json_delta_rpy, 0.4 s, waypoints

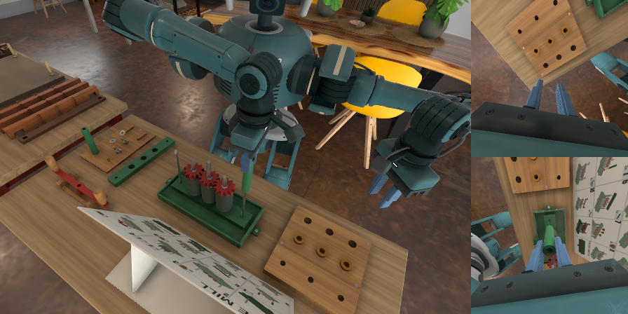R 368 98 1063, 0 0 -100, 100 -4 0, 22. L 306 386 1029, 1 0 -100, -82 -58 -1, 27. Base. Camera 740 201 1475, -66 -24 -72, -38 92 5

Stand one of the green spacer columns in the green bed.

{"right": {"position": {"x": 0.3, "y": -0.1, "z": -3.2}, "rotation": {"roll": 0.0, "pitch": -0.1, "yaw": -6.6}, "grip": 0.00}, "left": {"position": {"x": -0.1, "y": 0.1, "z": 0.0}}, "base": {"forward": -0.2, "left": 0.0, "turn_left": 0.0}}
